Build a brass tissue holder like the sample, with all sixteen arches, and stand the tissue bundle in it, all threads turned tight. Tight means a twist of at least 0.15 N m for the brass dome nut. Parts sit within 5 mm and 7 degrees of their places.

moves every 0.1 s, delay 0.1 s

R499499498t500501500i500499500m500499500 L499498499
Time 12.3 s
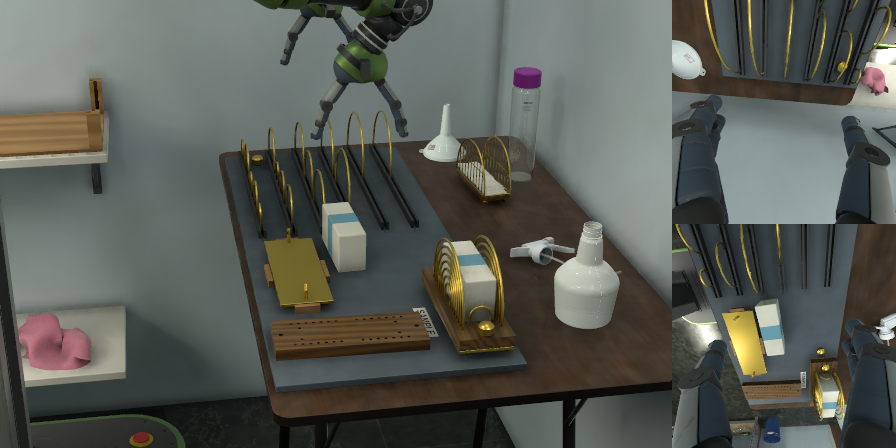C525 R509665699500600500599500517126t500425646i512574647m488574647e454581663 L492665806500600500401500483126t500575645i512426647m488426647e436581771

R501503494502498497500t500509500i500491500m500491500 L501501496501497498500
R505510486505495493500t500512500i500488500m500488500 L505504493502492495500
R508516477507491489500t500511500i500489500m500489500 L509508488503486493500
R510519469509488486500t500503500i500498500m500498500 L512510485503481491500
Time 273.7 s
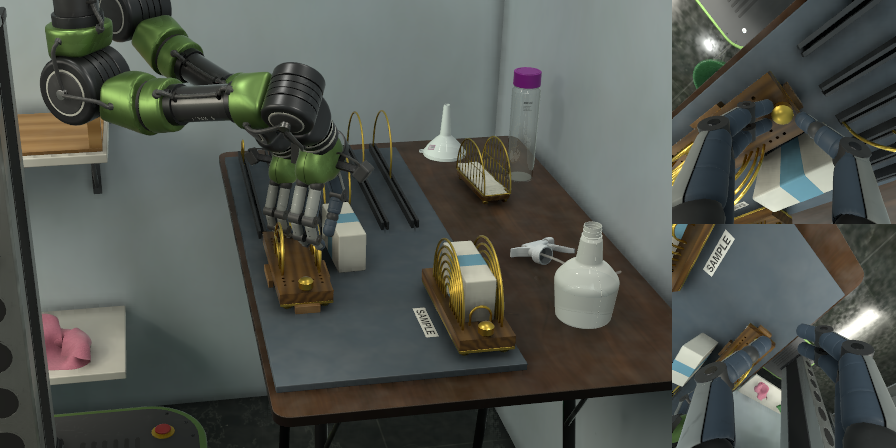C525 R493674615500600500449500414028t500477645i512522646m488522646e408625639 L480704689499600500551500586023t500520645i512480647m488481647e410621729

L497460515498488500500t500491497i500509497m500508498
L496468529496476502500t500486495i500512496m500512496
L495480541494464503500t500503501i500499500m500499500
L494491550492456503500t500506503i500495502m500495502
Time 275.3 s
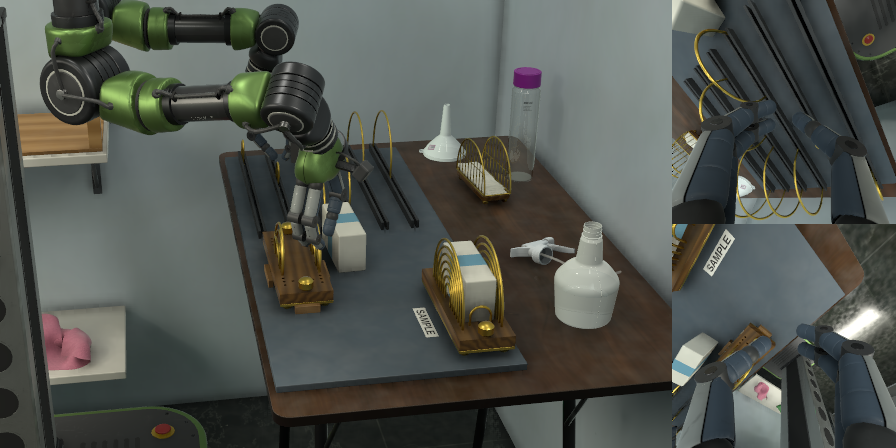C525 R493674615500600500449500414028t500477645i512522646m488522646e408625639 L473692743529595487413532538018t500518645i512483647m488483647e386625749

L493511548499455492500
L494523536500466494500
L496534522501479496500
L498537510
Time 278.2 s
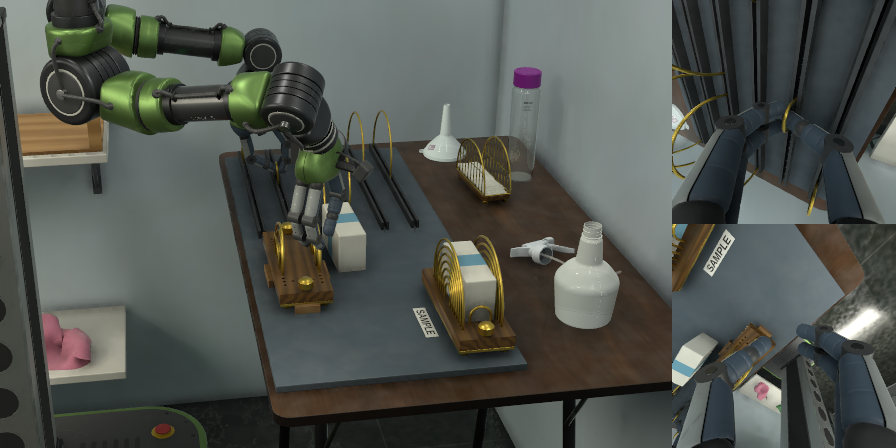C525 R493674616500600500449500414028t500477645i512522646m488522646e408625639 L471706761540591507410541484000t500506645i512494646m488495646e382625748

L499466495500502499500
L501461486500506499500
L502461475500510498500
L504469461500515497500
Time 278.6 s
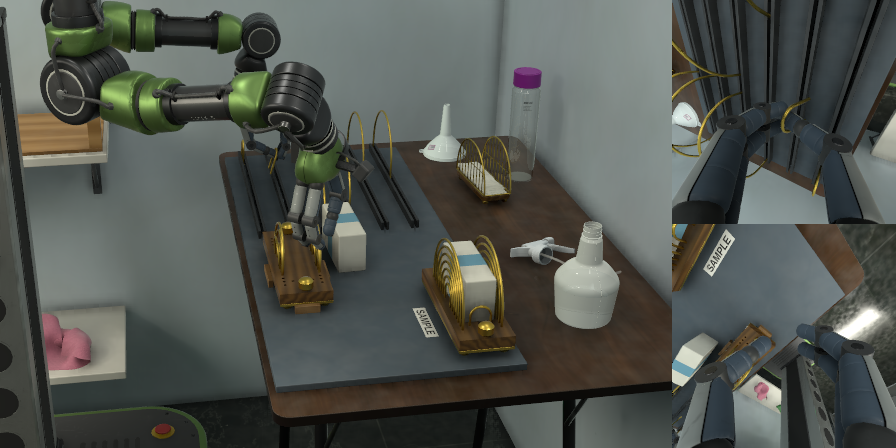C525 R493674616500600500449500414028t500477645i512522646m488522646e408625639 L471697759541591506410541486000t500505645i512495646m488495646e379625747

L504478450500519497500
L505486443500522496500
L505491441499524496500
L505493440499524496500
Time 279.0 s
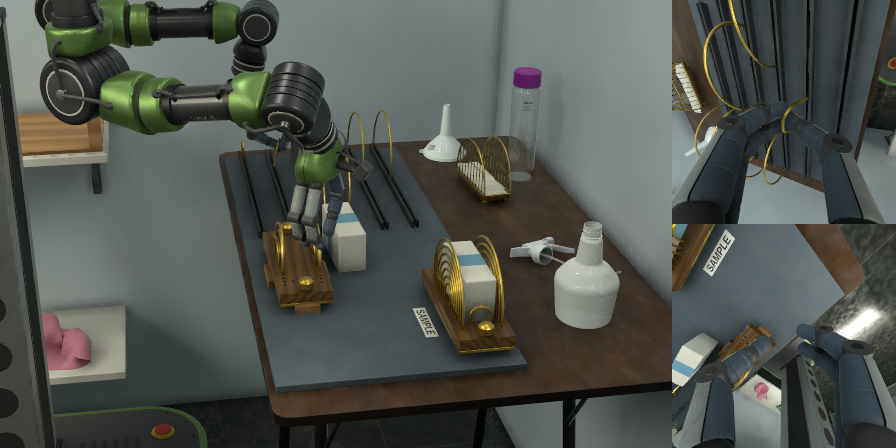C525 R493674615500600500449500414028t500477645i512522646m488522646e408625639 L473689745544590499410544504000t500505645i512495646m488495646e378625749

L505494441498524496500
L505494441498524496500
L506494440498524496500
L506494440498524496500
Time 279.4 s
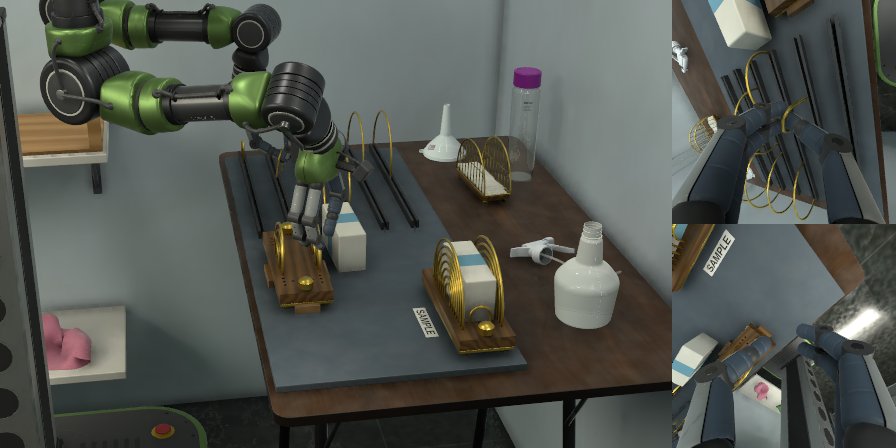C525 R493674615500600500449500414028t500477645i512522646m488522646e408625639 L475687725546588486417548527000t500505645i512495646m488495646e381625751

L506494440497524496500
L506494441497524497500
L506494441497523497500
L506494441497523497500
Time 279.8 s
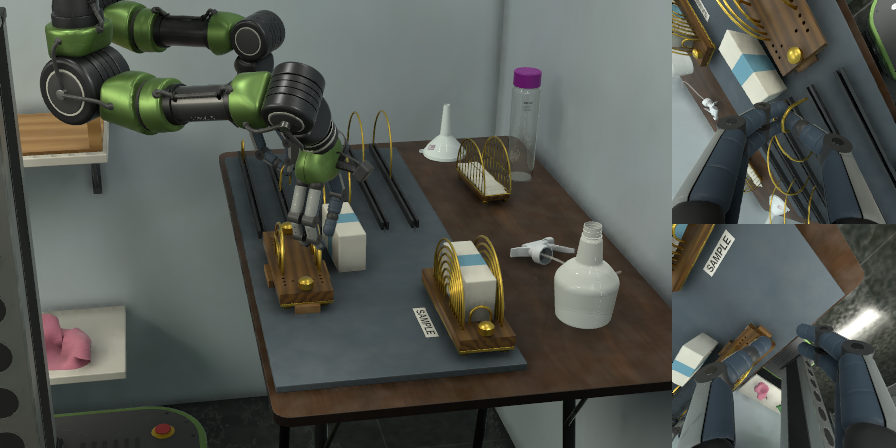C525 R493674615500600500449500414028t500477645i512522646m488522646e408625639 L478685705544585472429552547000t500505645i512495646m488495646e388625749

L506494440496523497500
L506493440496524497500
L506493440496524497500
L507494441496524498500m500502499
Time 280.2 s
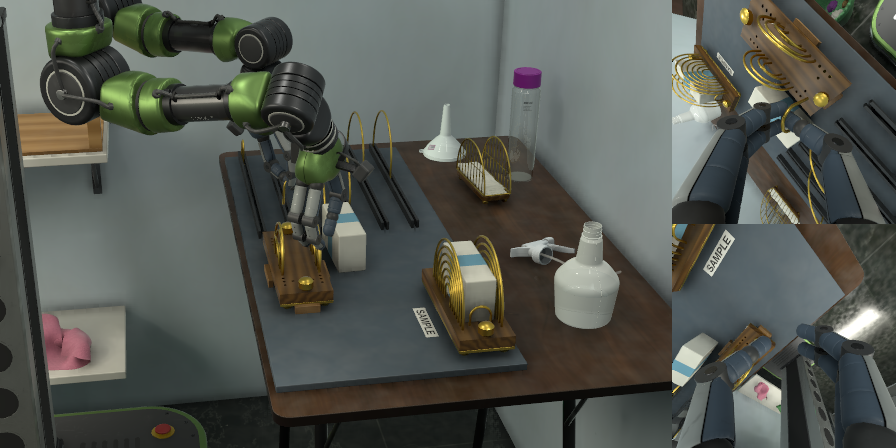C525 R493674615500600500449500414028t500477645i512522646m488522646e408625639 L481683685538583458445556562000t500505645i512495646m488495646e397625744

L507495441496524498500
L507497441496524498500
L506500441496523498500
L506507444496522499500
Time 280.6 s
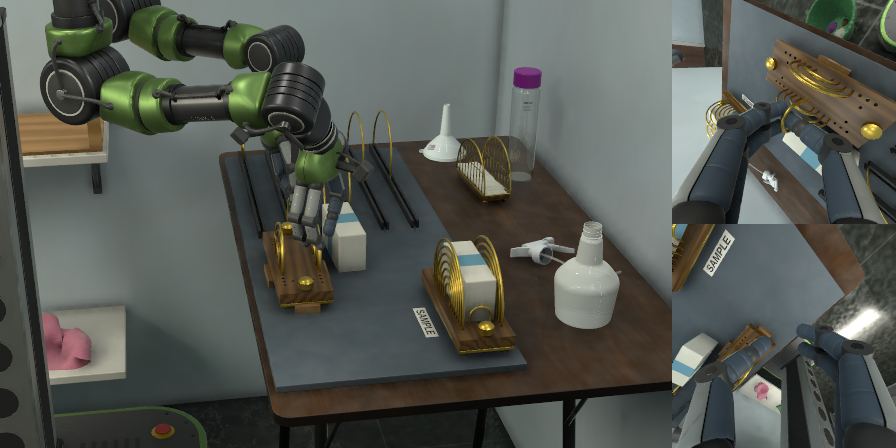C525 R493674615500600500449500414028t500477645i512522646m488522646e408625639 L484682666527580446464560572000t500505645i512495646m488496646e406623735

L505516449496520499500
L504526460497516499500
L503533471497512499500
L501532483
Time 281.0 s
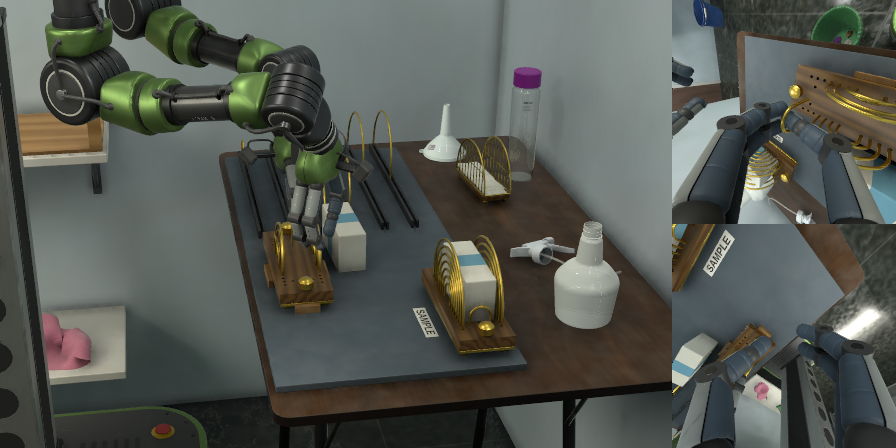C525 R493674615500600500449500414028t500477645i512522646m488522646e408625639 L486686648514577438482563575000t500505645i512495646m488496646e416618725

L500526493499503500500
L499515499
L499507501
hold
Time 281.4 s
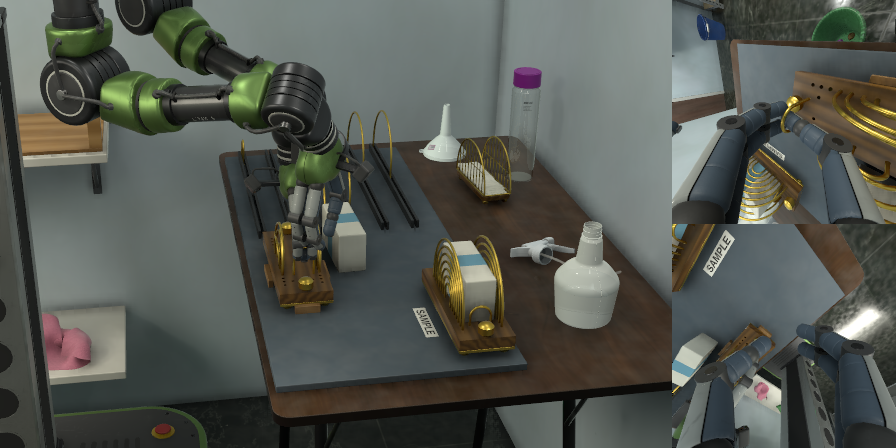C525 R493674615500600500449500414028t500477645i512522646m488522646e408625640 L487696644511576436487564575000t500505645i512495646m488496646e421615720

hold
hold
hold
hold
